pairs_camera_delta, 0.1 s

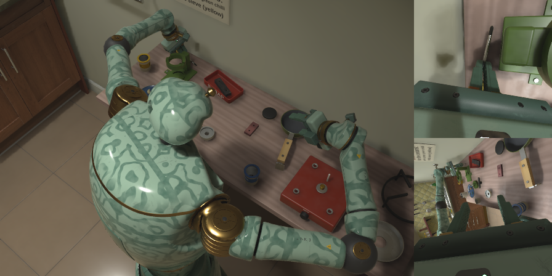R 275 -40 1289, -43 -19 88, 55 72 43, 55. L -94 -355 1849, 38 53 76, -71 70 -13, 5. Base. Camera 1308, -4 -59 -81

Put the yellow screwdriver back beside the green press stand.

R: position x=+0 y=+0 z=+0 | L: position x=+0 y=+8 z=+11 rotation rx=+0.2 ry=-0.1 rz=+0.0 grip=-5
